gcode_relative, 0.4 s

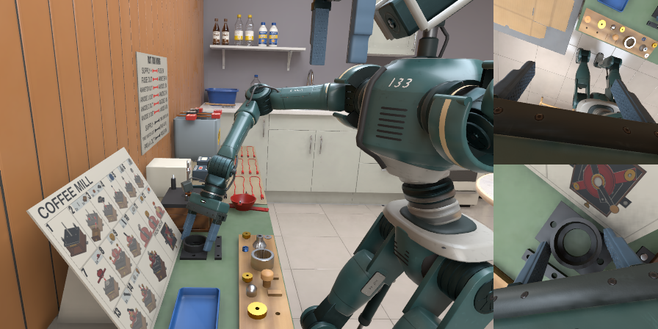R 522 -137 783, 34 30 -89, 67 -74 0, 77. L 350 261 1249, 0 0 -100, 0 -100 0, 110. Base. Camera 533 688 1224, -16 -95 -26, -99 16 3

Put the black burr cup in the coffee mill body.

T1 G91 G1 X0.0 Y0.0 Z0.0 A0.0 B0.0 C0.0 S37.1
